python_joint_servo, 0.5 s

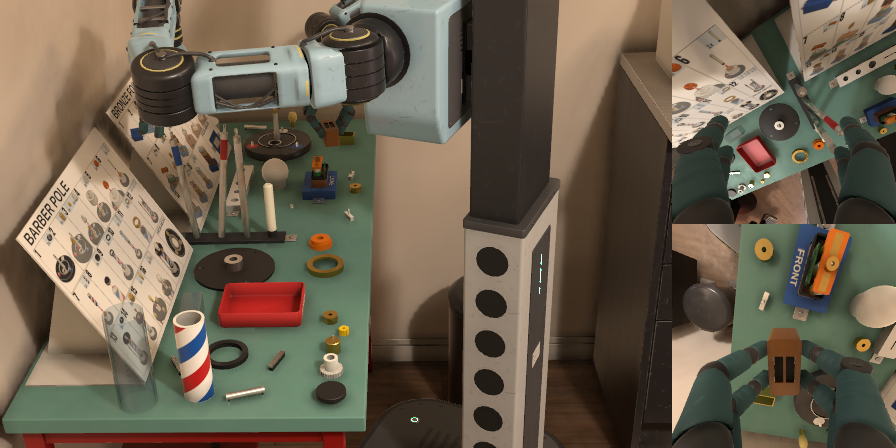R joints 95 67 -119 117 80 -68 13, 401 -281 100, 0 -1 -100, 78 62 0, 26, tips 19 -20 130, 19 21 130, -19 21 130, -19 -21 130. L joints 88 43 -77 101 91 -102 143, 472 161 282, 0 0 -100, -10 -100 0, 112, tips 19 66 131, 19 -66 131, -19 -66 131, -19 66 131. Torso joints 715. Base. Camera -556 1457 906, 43 -77 -47, -89 -46 -5
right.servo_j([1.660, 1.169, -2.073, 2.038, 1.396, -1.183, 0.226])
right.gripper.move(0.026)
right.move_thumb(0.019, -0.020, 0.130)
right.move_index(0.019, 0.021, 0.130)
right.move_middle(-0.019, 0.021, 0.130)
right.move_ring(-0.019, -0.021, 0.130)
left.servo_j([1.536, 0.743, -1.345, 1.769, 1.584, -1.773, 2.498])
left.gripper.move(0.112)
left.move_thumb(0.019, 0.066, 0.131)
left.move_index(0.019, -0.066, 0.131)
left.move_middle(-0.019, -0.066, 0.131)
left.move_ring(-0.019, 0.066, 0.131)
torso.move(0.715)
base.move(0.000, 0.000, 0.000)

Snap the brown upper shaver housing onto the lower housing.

right.servo_j([1.680, 0.935, -2.027, 2.161, 1.417, -1.225, 0.793])
right.gripper.move(0.010)
right.move_thumb(0.019, -0.003, 0.124)
right.move_index(0.019, -0.007, 0.117)
right.move_middle(-0.019, -0.007, 0.117)
right.move_ring(-0.019, 0.006, 0.118)
left.servo_j([1.539, 0.742, -1.343, 1.768, 1.587, -1.777, 2.499])
torso.move(0.713)
